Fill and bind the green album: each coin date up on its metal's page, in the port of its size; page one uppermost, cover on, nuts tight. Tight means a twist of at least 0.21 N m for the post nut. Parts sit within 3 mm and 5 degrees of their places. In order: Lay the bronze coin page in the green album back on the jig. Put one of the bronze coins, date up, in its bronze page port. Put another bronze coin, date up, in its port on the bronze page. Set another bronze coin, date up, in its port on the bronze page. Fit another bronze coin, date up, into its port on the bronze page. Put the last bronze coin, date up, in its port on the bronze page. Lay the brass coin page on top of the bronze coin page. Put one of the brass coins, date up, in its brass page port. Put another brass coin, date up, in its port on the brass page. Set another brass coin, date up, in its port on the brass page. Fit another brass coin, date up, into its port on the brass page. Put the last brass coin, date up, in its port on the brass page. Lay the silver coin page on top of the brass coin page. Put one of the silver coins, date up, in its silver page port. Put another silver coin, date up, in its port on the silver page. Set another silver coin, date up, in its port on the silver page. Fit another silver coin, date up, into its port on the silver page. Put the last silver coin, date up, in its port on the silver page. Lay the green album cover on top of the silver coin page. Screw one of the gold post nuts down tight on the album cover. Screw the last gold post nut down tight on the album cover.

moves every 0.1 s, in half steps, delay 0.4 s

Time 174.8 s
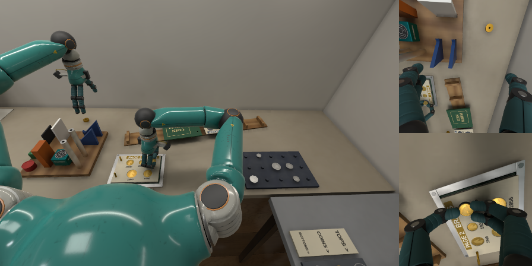C543 R459658371499600498480498402016t500482629i512515630m488516631e534603378 L385615419500600500494500600126t500583640i512418642m488418642e356571352

Rt500499500i500501500m500501500
Rt500498500i500502500m500502500
Rt500496500i500504500m500504500
Ri500504500m500504500
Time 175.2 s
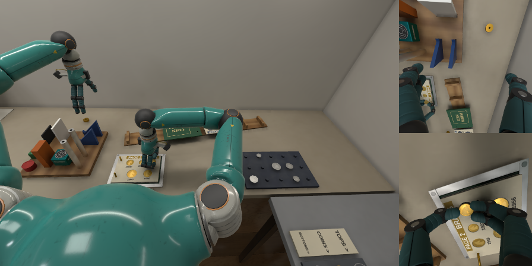C543 R459659371499600498480498402016t500482629i512515630m488516631e534603378 L385615419500600500494500600126t500583640i512418642m488418642e356571352

hold
Rm500502500
R502500499
R500500494
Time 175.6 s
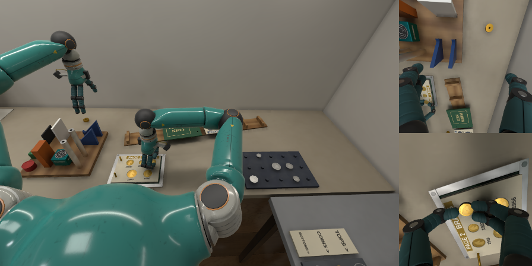C543 R459659371499600498480498402021t500479629i512518630m488519631e534603378 L385615419500600500494500600126t500583640i512418642m488418642e356571352

R498498491
R498498491
R499500493
R501500502
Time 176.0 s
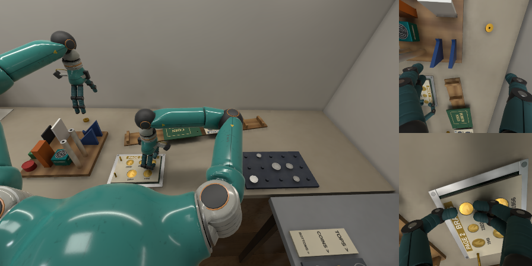C543 R459659371499600498480498402025t500478629i512520631m488521631e534603378 L385615419500600500494500600126t500583640i512418642m488418642e356571352

R502500509m500500499
R502500511
R501500510
R501500507
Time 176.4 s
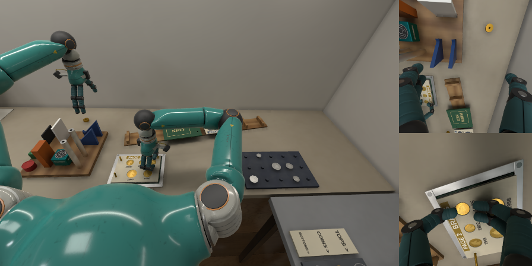C543 R459659369499600498480498402025t500478629i512520631m488521631e533603378 L385615419500600500494500600126t500583640i512418642m488418642e356571352

hold
hold
hold
R500494500
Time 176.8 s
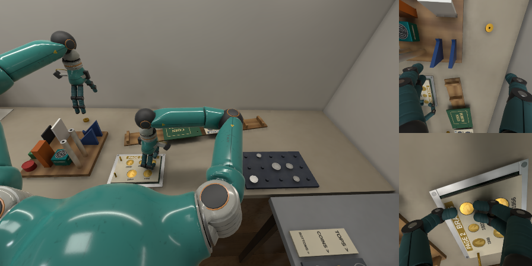C543 R459659371499600498480498402025t500478629i512520631m488521630e534603378 L385615419500600500494500600126t500583640i512418642m488418642e356571352

R500484500
R500472500
R499468498
R500472500
R500482500
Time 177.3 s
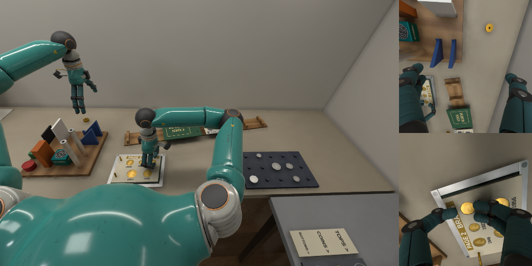C543 R459658372499600498480498402025t500478629i512520631m488521630e534603378 L385615419500600500494500600126t500583640i512418642m488418642e356571352

R500490500
hold
hold
hold
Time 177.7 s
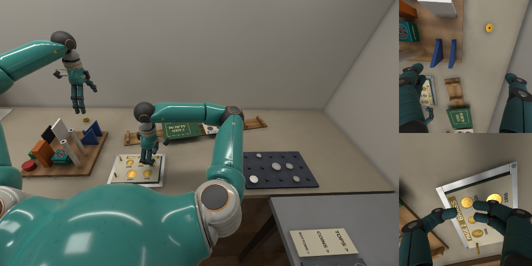C543 R459652372499600498480498402025t500478629i512520631m488521630e534600377 L385615419500600500494500600126t500583640i512418642m488418642e356571352

Rt500497503i500504503m500503503
Rt500479510i500522511m500521511
Rt500450509i500553511m500552511
Rt500431496i500570498m500570498
Rt500441486i500560486m500560486
Rt500466485m500534485
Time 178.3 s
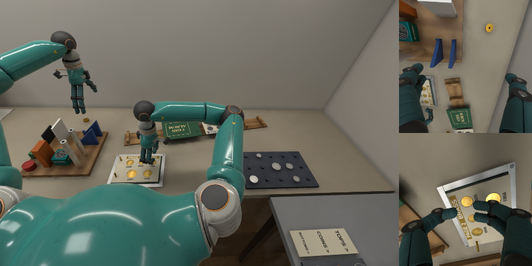C543 R459651371499600498480498402026t500477630i512521631m488521631e534599377 L385615419500600500494500600126t500583640i512418642m488418642e356571352

hold
hold
Rm500501499
R500494500t500508507i500491505m500491505
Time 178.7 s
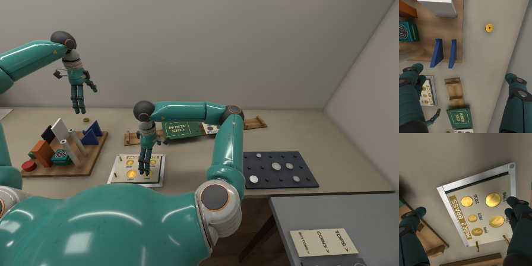C543 R459651371499600498480498402126t500411634i512589637m488589637e534599377 L385615419500600500494500600126t500583640i512418642m488418642e356571352

R500484500t500512510i500487508m500487508
R508470506500498500500t500512510i500487508m500488507e507476496
R522458516500496500500t500502502i500499500m500501500
R543456534500494500500t500505503i500496502m500497502
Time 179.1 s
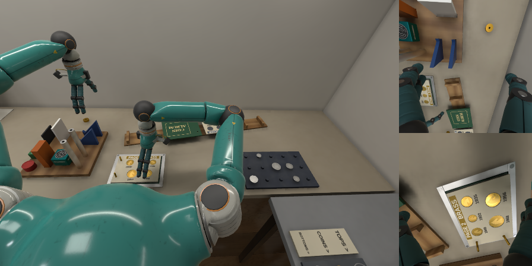C543 R459651371499600498480498402126t500398626i512602629m488602629e534599377 L385615419500600500494500600126t500583640i512418642m488418642e356571352

R566464551500492500500t500504503i500496503m500495503
R581476562500488500500t500503501i500498501m500501498
R586488568502486499500t500506504i500496503m500499500
R586494568502486499500t500499500i500501500m500499501
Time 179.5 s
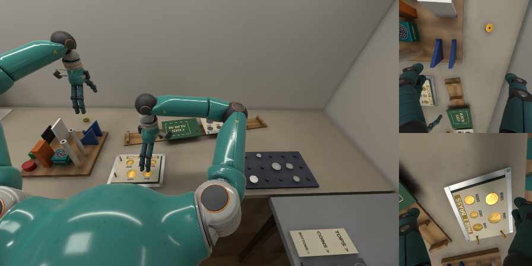C543 R462644374499600498482498402126t500409635i512591636m488592635e536595377 L385615419500600500494500600126t500583640i512418642m488418642e356571352

R587498567502488499500t500502501i500498501m500495503
R589500569502486499500t500499500i500498501m500498502
R587500570502484499500t500502501i500498501
R586500568502484499500t500504503i500497502m500498501
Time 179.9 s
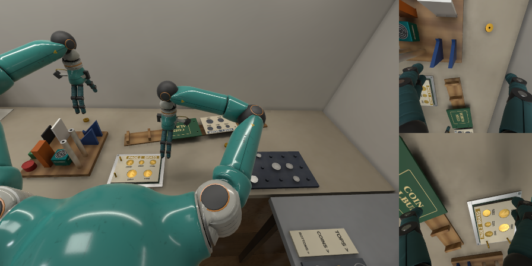C543 R480640387499600498491498400126t500414639i512587638m488590636e549594372 L385615419500600500494500600126t500583640i512418642m488418642e356571352

R586500568502486499500t500501501i500501500m500499501
R589500569502486499500t500503502i500499501m500496502
R589500569502486499500t500498498i500501500m500499501
R586500568501484502500
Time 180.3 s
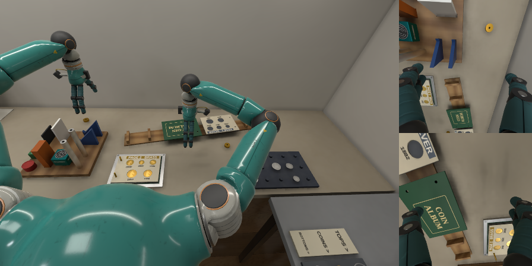C543 R498639402500600499501499400126t500414639i512585639m488587638e560595366 L385615419500600500494500600126t500583640i512418642m488418642e356571352

R586500568503486500500e505492496
R585502567502488499500
R581502565502488499500t500499500i500499500
R571506557502488499500
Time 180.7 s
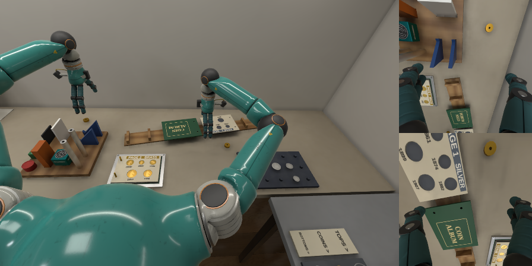C543 R517640416500600499512499401126t500416640i512585640m488585640e565595362 L385615419500600500494500600126t500583640i512418642m488418642e356571352

R559508547502492499500
R542512533502494499500
R521514519
R508512509
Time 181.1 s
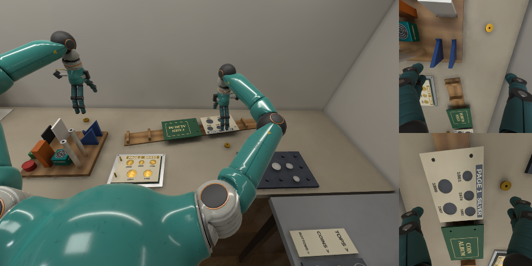C543 R535640430499600499521499402126t500414639i512585640m488585640e564595363 L385615419500600500494500600126t500583640i512418642m488418642e356571352

R503506503
R500502500
hold
hold
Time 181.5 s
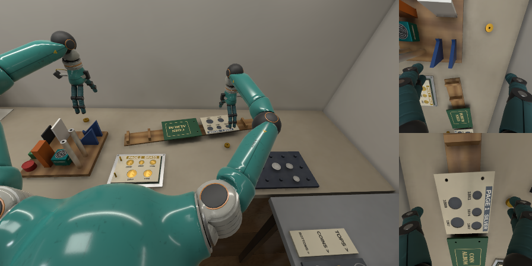C543 R543643436500600499524499403126t500414639i512584640m488585640e561596365 L385615419500600500494500600126t500583640i512418642m488418642e356571352

hold
R499508498
R499518498
R500530497
R500538497500502500500
R500542500
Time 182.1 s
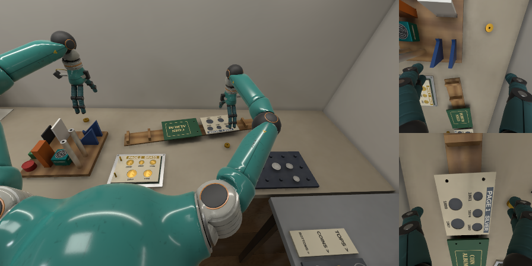C543 R543643437500600500524500403126t500414639i512584640m488585640e561596365 L385615419500600500494500600126t500583640i512418642m488418642e357571352

R500540500t500505503i500497502m500495503
R498526501t500512507i500489507m500488507
R500514500t500512506m500488506
Rt500510504i500489505m500488504
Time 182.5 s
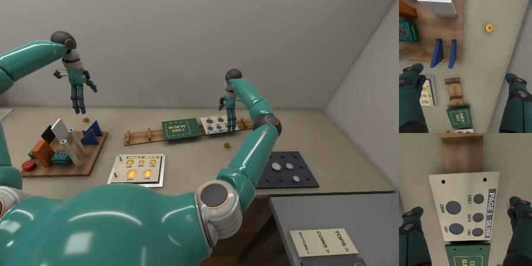C543 R543649436500600500524500403126t500414639i512584640m488585640e563599365 L385615419500600500494500600126t500583640i512418642m488418642e357571352

R500502500t500507502i500488502m500489502
Rt500497499m500499501
Rt500504502i500495503m500493503
Rt500517506i500490505m500485505
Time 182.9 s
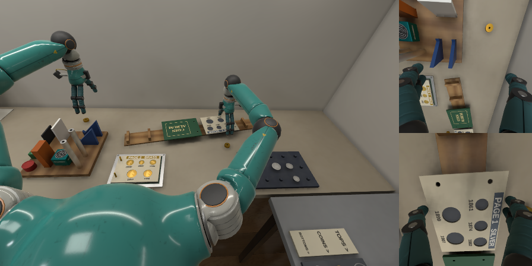C543 R543655436500600500523500403126t500423644i512577645m488576645e563601365 L385615419500600500494500600126t500583640i512418642m488418642e356571352

Rt500528507i500483506m500477505
Ri500481504m500479504
Rt500531507i500478503m500475503
hold
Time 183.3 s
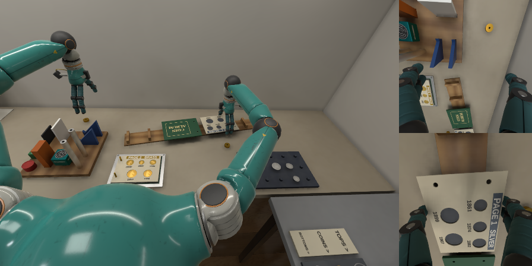C543 R543655436500600500523500403126t500423644i512570646m488571647e563602365 L385615419500600500494500600126t500583640i512418642m488418642e356571352

Rt500530507m500476503
R500500500i500480503
R500490500
R496478498497498500500
R481466487498486501500
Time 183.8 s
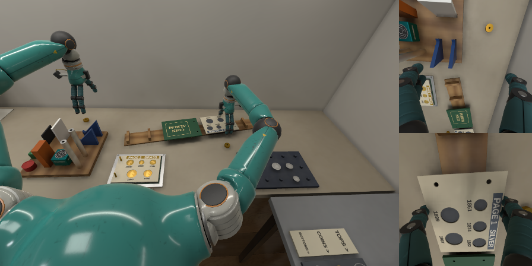C543 R543655436500600500523500403126t500425645i512569647m488568647e563601365 L385615419500600500494500600126t500583640i512418642m488418642e356571352

R462462472500470500500
R442468455500456500500
R425478444500444500500
R418488439498436501500
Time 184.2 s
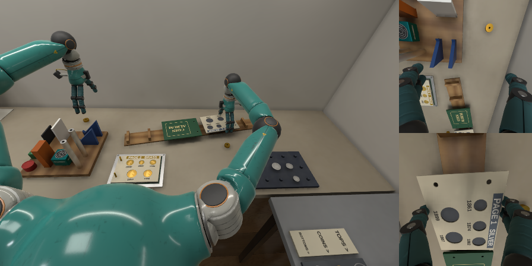C543 R542652436500600499525499403126t500424645i512568647m488568647e563601365 L385615419500600500494500600126t500583640i512418642m488418642e357571352

R419494440498434501500
R422498444498434501500
R426498445498434501500
R427500447497434500500
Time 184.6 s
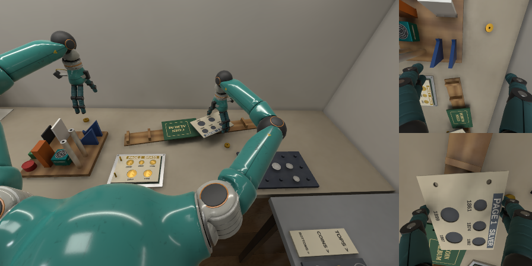C543 R529646426500600500557500418126t500424645i512568647m488568647e566598363 L385615419500600500494500600126t500583640i512418642m488418642e357571352

R428500448497434500500
R430500450498434501500
R433500450498436501500e475496517
R431500448497436500500
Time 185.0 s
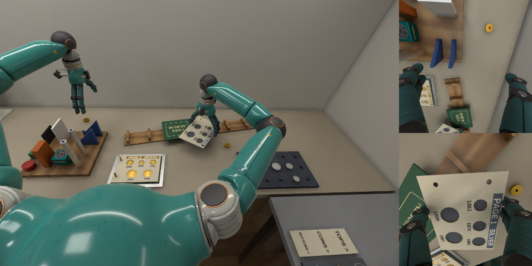C543 R512645414500600499589500455126t500424645i512568647m488568647e565598363 L385615419500600500494500600126t500583640i512418642m488418642e357571352

R430498450497434500500
R431500451498434501500
R433500450498434501500
R431500448499436498500
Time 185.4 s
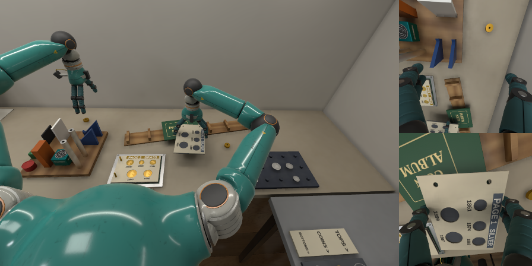C543 R497646403501600498600499502126t500424645i512568647m488568647e561599366 L385615419500600500494500600126t500583640i512418642m488418642e357571352

R428500448499436498500
R428500448497434500500e440496523
R427500447497434500500e438480520
R425500444500434500500e431474518
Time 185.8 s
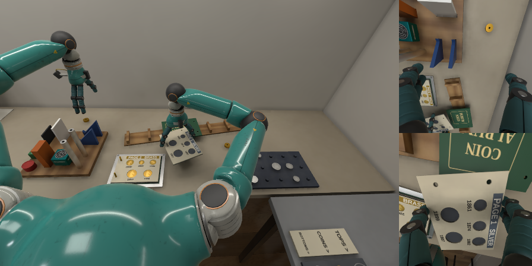C543 R483646392502600498587500550126t500424645i512568647m488568647e553600371 L385615419500600500494500600126t500583640i512418642m488418642e357571352

R423502442500436500500
R422502444499438498500
R423504445499444498500
R434504451500454500500
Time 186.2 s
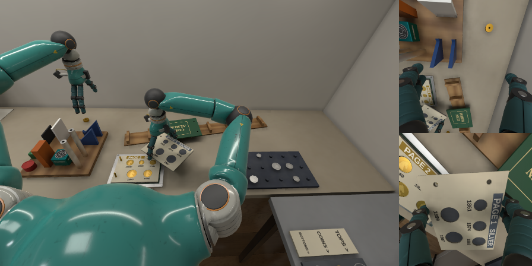C543 R467646381503600498553500585126t500424645i512568647m488568647e540598376 L385615419500600500494500600126t500583640i512418642m488418642e357571352

R447506461500464500500
R466508474500476500500
R478510484498486501500
R491506492498492501500t500532507i500482504
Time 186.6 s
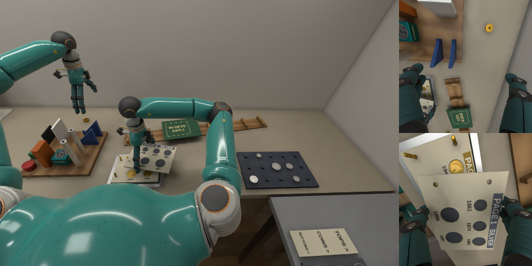C543 R450646369504600500512500599126t500424645i512568647m488568647e523597379 L385615419500600500494500600126t500583640i512418642m488418642e357571352

R499502498500498500500
hold
hold
hold
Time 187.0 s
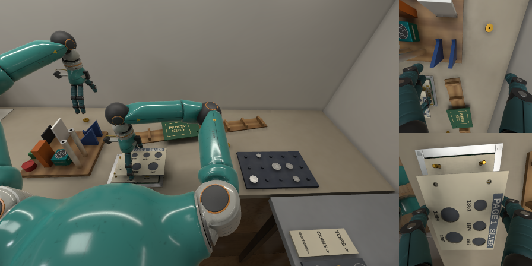C543 R444648364504600500495500600126t500424645i512568647m488568647e514598379 L385615419500600500494500600126t500583640i512418642m488418642e357571352

R490500501
R480502499497500500500
R475504495494500500500
R476506497496500501500
R480508499
R489506499498500501500
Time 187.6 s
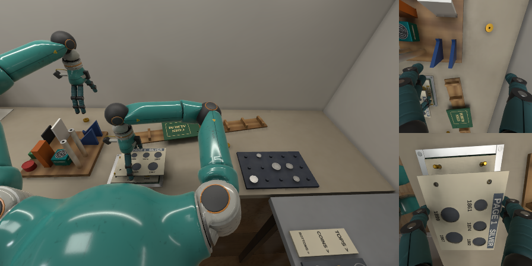C543 R443648364504600500495500600126t500425645i512569647m488569646e513598379 L385615419500600500494500600126t500583640i512418642m488418642e356571352

R494506500
R497506500
R499510498
R500512500
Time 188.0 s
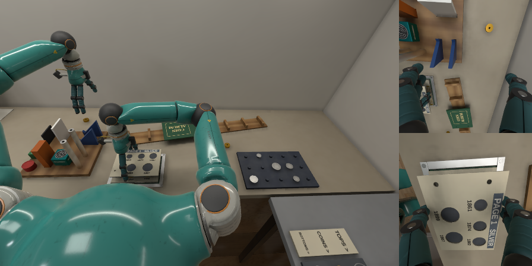C543 R438649363504600498495503600126t500425645i512569647m488569646e508600379 L385615419500600500494500600126t500583640i512418642m488418642e356571352

R500516500
R500518500t500530507m500475504
R500520500
R501520502
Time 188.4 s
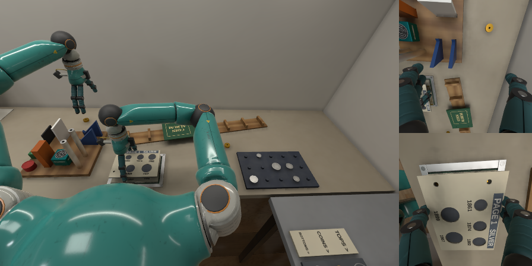C543 R437651363503600497495503600126t500425645i512569647m488569646e508601379 L385615419500600500494500600126t500583640i512418642m488418642e357571352

R500514500
R500508500
hold
hold
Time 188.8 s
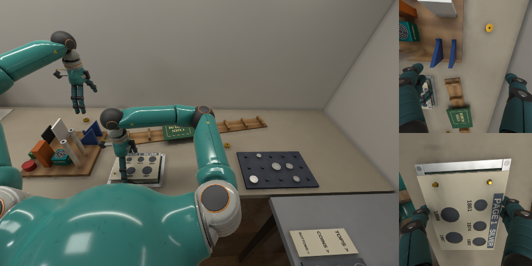C543 R437655363503600497495503600126t500425645i512569647m488569647e508603379 L385615419500600500494500600126t500583640i512418642m488418642e357571352

hold
R500502500t500515505i500491503m500488503
Rt500499500i500500501m500500501
Rt500499500i500501500m500501500
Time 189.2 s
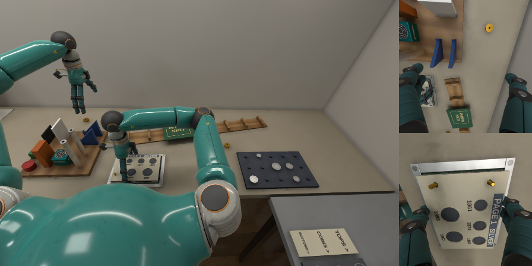C543 R437657363503600497495503600126t500425645i512569647m488569646e508604379 L385615419500600500494500600126t500583640i512418642m488418642e357571352

Rt500498499i500502500m500502500
Rt500498499i500503500m500503500
Rt500493496i500509497m500510497
Rt500493495i500510495m500510495
Rt500497498m500507496
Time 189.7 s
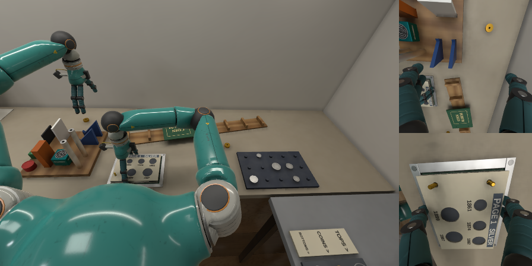C543 R437657363503600497495503600126t500422644i512571647m488571646e508604379 L385615419500600500494500600126t500583640i512418642m488418642e357571352

hold
hold
hold
hold
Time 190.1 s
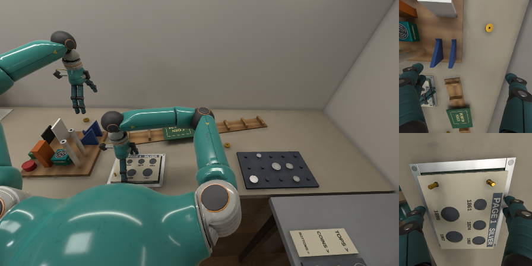C543 R437657363503600497495503600126t500416640i512580643m488580643e508604379 L385615419500600500494500600126t500583640i512418642m488418642e357571352

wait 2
R500492500 L500492500
R500482500 L500484500
R500466500 L500474500
R500450500 L501468502
R500438500 L501472502
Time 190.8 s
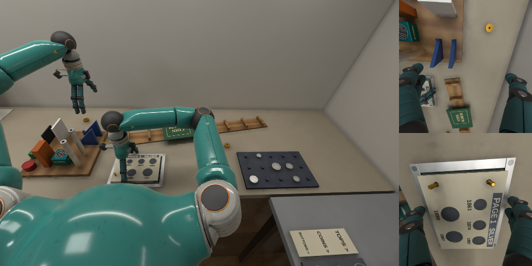C543 R437657363503600497495503600126t500417641i512582642m488582642e508604379 L385615419500600500494500600126t500583640i512418642m488418642e357571352

R500432500e502446496 L500482500
R500438500e502436493 L499492498
R500450500e501444492
R500466500e502470496 L500498500
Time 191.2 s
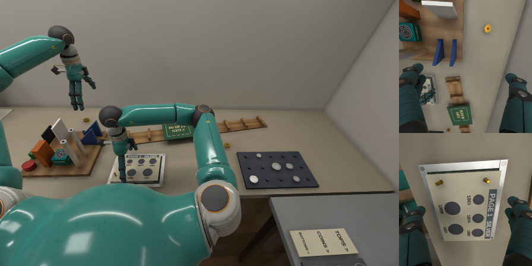C543 R437650363503600497495503600126t500417641i512582642m488582642e508600379 L385610419500600500494500600126t500583640i512418642m488418642e358569352

R500478500
hold
hold
R500500500
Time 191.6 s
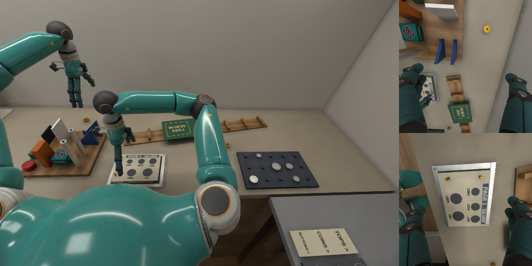C543 R437637363503600497495503600126t500417641i512582642m488582642e508589378 L385608419500600500494500600126t500583640i512418642m488418642e359569352

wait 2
B496505500
B490512500
B484521500
B480527500
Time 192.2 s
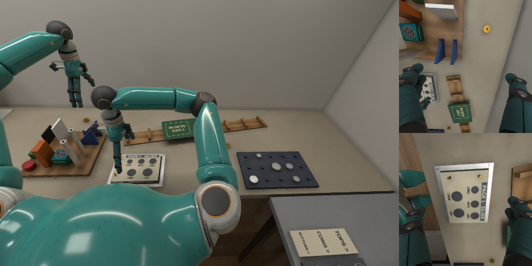C543 R437634363503600497495503600126t500417641i512582642m488582642e508587377 L385608419500600500494500600126t500583640i512418642m488418642e359568352

B477529499
B478528499
B481525500
B486518500
